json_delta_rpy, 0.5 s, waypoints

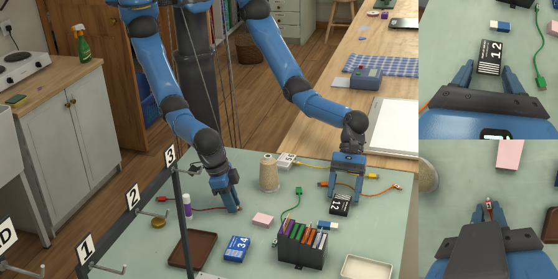R 725 -84 15, 12 23 -97, 89 -45 0, 24. L 803 228 20, 56 -43 -71, -61 -79 0, 64. Base. Camera 1882 -352 916, -86 16 -49, 24 97 -9

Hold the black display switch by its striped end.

{"right": {"position": {"x": 0.3, "y": 0.1, "z": -1.4}, "rotation": {"roll": -0.1, "pitch": 0.1, "yaw": 0.1}, "grip": 0.01}, "left": {"position": {"x": -0.2, "y": -0.8, "z": 0.1}, "rotation": {"roll": 0.0, "pitch": -0.1, "yaw": 0.0}, "grip": 0.26}, "base": {"forward": -0.1, "left": -0.1, "turn_left": 0.0}}
